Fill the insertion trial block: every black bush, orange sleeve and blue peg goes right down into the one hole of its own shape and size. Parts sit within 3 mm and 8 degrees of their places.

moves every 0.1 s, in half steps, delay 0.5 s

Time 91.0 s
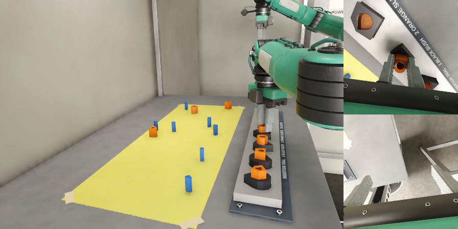C517 R609514575500600500544500590110e690490607 L565567430501600501531501405029e555516337

L433456522500484500500
L402478531500476500510e477490534
L382496536500470500500e474496539
L375506538498468500500e470502550
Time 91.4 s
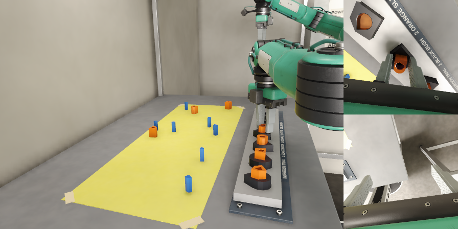C517 R608513575500600500544500590110e690490607 L565566431501600501531501405029e555516337

L377510537498470502500e469506556
L375510538500470502500e470508560
L373512538500470502500e469506566
L375512538500470502500e471504568
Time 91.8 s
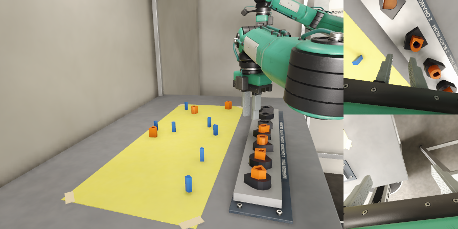C517 R609513575500600500544500590110e690490607 L552558435501600501540500409035e551513342

L375512538501468504500e472504574
L375512538499468504500e473502582
L381516537499470504500e475506590
L398518532500476502500e480508585
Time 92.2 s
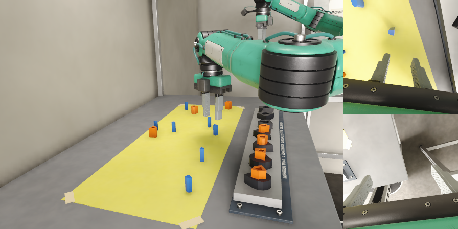C517 R608514575500600500544500590110e690489607 L525560443501600500560499420039e545514353

L426524521500482502500e487504565
L459522509499490504500e494506538
L484510503501496504500
L498500500
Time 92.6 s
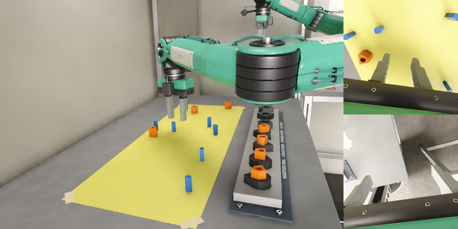C517 R608514575500600500544500590110e690489607 L498563452501600500576499436039e539514368

hold
hold
L500514500
L500526500
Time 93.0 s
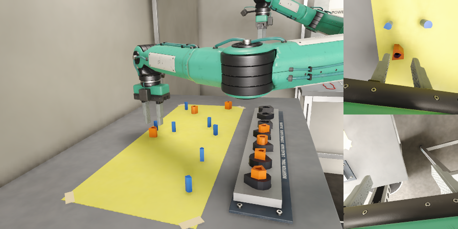C517 R608514575500600500544500590110e690490607 L482567457501600499584499446039e536515381

L502528498
L502522498
L502514498
L502506498500500500460
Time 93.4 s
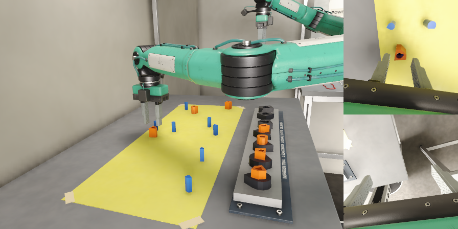C517 R609513575500600500544500590110e690490607 L481567457500600500585500447039e536515381

hold
hold
hold
L502494500
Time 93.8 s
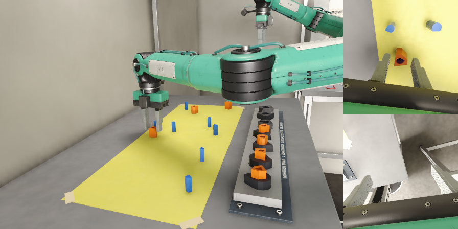C517 R608514575500600500544500590110e690490607 L481572457500600500585500447039e537518382

L512468500500494500500
L527442503500484500500
L564434507500462500500
L600444515500442500500e505484471
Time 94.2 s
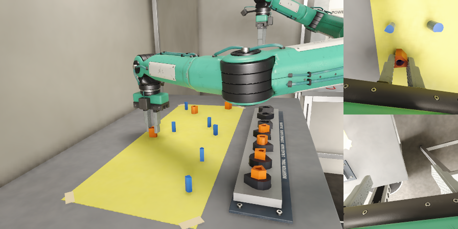C517 R609514575500600500544500590110e690490607 L481574457500600500585500447022e537519382

L621460518500428500500e505486471
L627474519500424498500
L631486518501420496500
L633488520501418496500
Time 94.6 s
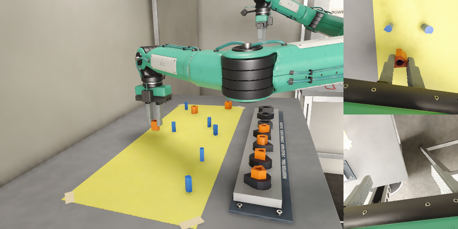C517 R608514575500600500544500590110e690490607 L485566458500600500589500454022e537516380

L633490518500420498500
L633490520500420498500e498502511
L633492520502420498500e496500523
L631492520502420498500e493498532
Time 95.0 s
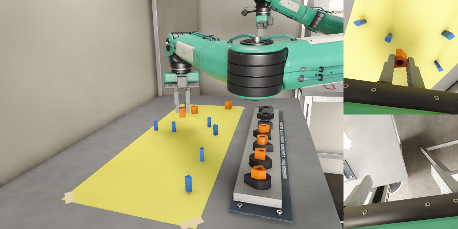C517 R609514575500600500544500590110e690490607 L510559462499600499600501505022e538514373

L633494520500420498500
L631492520500420498500
L629500518500424498500
L618510516502430498500
